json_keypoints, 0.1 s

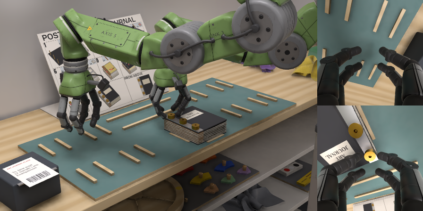R 461 37 66, 11 -6 -99, 43 90 0, 28, tips 19 -22 146, 18 22 146, -18 18 145, -18 -18 145. L 481 330 109, 0 0 -100, -32 95 0, 32, tips 18 24 147, 18 -24 146, -18 -24 147, -18 24 146. Base. Camera -495 939 626, 69 -62 -38, -67 -74 -2
{"right": {"points": [447.9, 43.2, 185.6, 450.2, 14.9, 66.6, 471.0, 58.2, 66.4], "thumb": [18.6, -22.1, 146.2], "index": [18.4, 21.9, 146.4], "middle": [-18.4, 17.9, 145.3], "ring": [-18.4, -18.1, 145.0]}, "left": {"points": [480.9, 330.0, 229.4, 472.9, 354.7, 109.4, 489.8, 305.0, 109.5], "thumb": [18.5, 24.1, 146.7], "index": [18.4, -24.4, 146.2], "middle": [-18.4, -23.8, 146.7], "ring": [-18.4, 23.8, 146.4]}, "base": [0.0, 0.0, 0.000]}

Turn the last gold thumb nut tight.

{"right": {"points": [447.8, 43.1, 186.2, 450.4, 15.3, 67.2, 470.7, 57.7, 67.0], "thumb": [18.6, -21.7, 146.9], "index": [18.4, 21.8, 146.8], "middle": [-18.4, 22.3, 146.7], "ring": [-18.4, -21.1, 146.0]}, "left": {"points": [480.7, 329.9, 229.5, 472.8, 354.5, 109.4, 489.8, 304.9, 109.5], "thumb": [18.5, 23.3, 146.6], "index": [18.4, -25.0, 147.0], "middle": [-18.4, -23.5, 146.8], "ring": [-18.4, 23.1, 146.3]}, "base": [0.0, -0.2, 0.000]}
